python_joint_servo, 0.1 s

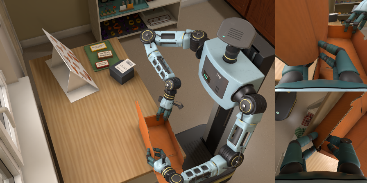R joints 82 43 -111 135 42 -64 68, 352 -51 48, 34 27 -90, 72 54 43, 4, tips 20 -15 128, 19 5 124, -19 25 131, -19 -14 128. L joints 21 22 -7 73 99 -86 1, 511 130 85, 8 -97 -23, -100 -6 -6, 0, tips 19 -1 127, 19 -13 130, -19 -10 132, -19 2 128. Torso joints 665. Base. Camera 900 776 1477, -27 -57 -77, -91 41 1
right.servo_j([1.424, 0.752, -1.942, 2.363, 0.729, -1.114, 1.183])
right.gripper.move(0.004)
right.move_thumb(0.020, -0.015, 0.128)
right.move_index(0.019, 0.005, 0.124)
right.move_middle(-0.019, 0.025, 0.131)
right.move_ring(-0.019, -0.014, 0.128)
left.servo_j([0.371, 0.381, -0.127, 1.281, 1.729, -1.501, 0.011])
left.gripper.move(0.000)
left.move_thumb(0.019, -0.001, 0.127)
left.move_index(0.019, -0.013, 0.130)
left.move_middle(-0.019, -0.010, 0.132)
left.move_ring(-0.019, 0.002, 0.128)
torso.move(0.665)
base.move(0.000, 0.000, 0.000)

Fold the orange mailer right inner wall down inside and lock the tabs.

right.servo_j([1.360, 0.853, -1.972, 2.431, 0.482, -1.037, 1.270])
right.gripper.move(0.000)
right.move_thumb(0.018, -0.010, 0.127)
right.move_index(0.020, -0.013, 0.109)
right.move_middle(-0.018, -0.009, 0.114)
right.move_ring(-0.018, 0.003, 0.122)
left.servo_j([0.374, 0.382, -0.134, 1.260, 1.717, -1.503, 0.005])
left.move_thumb(0.018, -0.015, 0.118)
left.move_index(0.019, 0.017, 0.111)
left.move_middle(-0.019, 0.025, 0.108)
left.move_ring(-0.019, -0.022, 0.111)
torso.move(0.664)
